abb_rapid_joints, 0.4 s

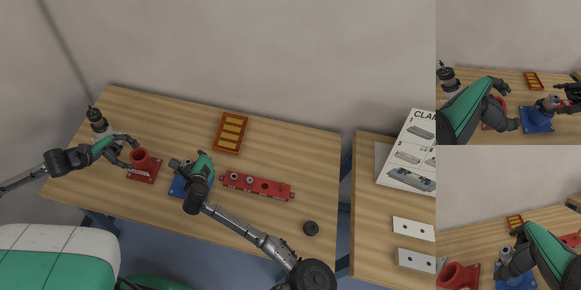R joints 88 59 -84 132 34 -66 128, 515 -74 203, 35 61 -71, 87 -49 1, 62, tips 15 -6 124, 15 99 126, 6 43 74, -10 40 65, -21 39 59. L joints 46 65 -35 134 55 -57 88, 481 105 223, 14 -70 -70, -98 -20 0, 62, tips 15 -9 124, 24 -85 125, 6 -85 125, -10 -40 66, -21 -40 60. Torso joints 234. Base. Camera 93 -269 1046, 51 12 -85, 25 -97 1
T_ROB_R: MoveAbsJ [87.9,58.7,-83.8,131.6,33.6,-65.9,128.0], vmax, fine, tool0;
T_ROB_R: g_MoveTo 62.3;
T_ROB_R: Set_thumb [15.3,-6.0,124.2];
T_ROB_R: Set_index [15.1,99.1,125.7];
T_ROB_R: Set_middle [6.5,43.4,74.2];
T_ROB_R: Set_ring [-9.9,40.3,65.4];
T_ROB_R: Set_little [-21.4,39.3,59.0];
T_ROB_L: MoveAbsJ [46.1,65.1,-35.1,133.8,54.7,-56.9,88.3], vmax, fine, tool0;
T_ROB_L: g_MoveTo 61.5;
T_ROB_L: Set_thumb [14.8,-8.6,124.4];
T_ROB_L: Set_index [23.6,-85.2,125.4];
T_ROB_L: Set_middle [6.0,-85.1,125.3];
T_ROB_L: Set_ring [-10.1,-40.2,65.9];
T_ROB_L: Set_little [-21.0,-39.5,59.6];
Set_torso [233.5];
Set_base [0.0,0.0,0.0];

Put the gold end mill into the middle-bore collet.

T_ROB_R: MoveAbsJ [92.9,65.0,-82.6,133.3,42.6,-66.0,109.9], vmax, fine, tool0;
T_ROB_R: g_MoveTo 36.8;
T_ROB_R: Set_thumb [15.9,14.7,108.6];
T_ROB_R: Set_index [15.0,86.8,119.7];
T_ROB_R: Set_middle [6.5,43.4,74.4];
T_ROB_R: Set_ring [-9.9,40.4,65.4];
T_ROB_R: Set_little [-20.8,39.3,60.0];
T_ROB_L: MoveAbsJ [46.1,65.1,-35.1,133.7,54.7,-56.9,88.2], vmax, fine, tool0;
T_ROB_L: g_MoveTo 61.7;
T_ROB_L: Set_thumb [14.9,-8.6,124.4];
T_ROB_L: Set_index [23.7,-85.3,125.4];
T_ROB_L: Set_middle [6.0,-84.9,125.2];
T_ROB_L: Set_ring [-10.2,-40.2,65.9];
T_ROB_L: Set_little [-21.3,-39.6,58.9];
